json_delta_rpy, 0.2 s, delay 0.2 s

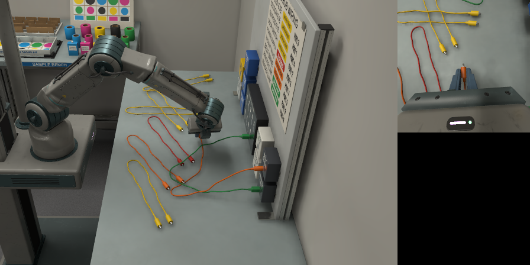R 584 7 39, -9 57 -81, 99 15 -1, 12. Base. Camera 495 -1257 968, 5 81 -59, 100 -3 4

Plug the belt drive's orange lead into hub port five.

{"arm": {"position": {"x": 5.0, "y": -7.5, "z": 44.5}, "rotation": {"roll": -0.1, "pitch": 0.0, "yaw": -9.3}, "grip": 0.00}}
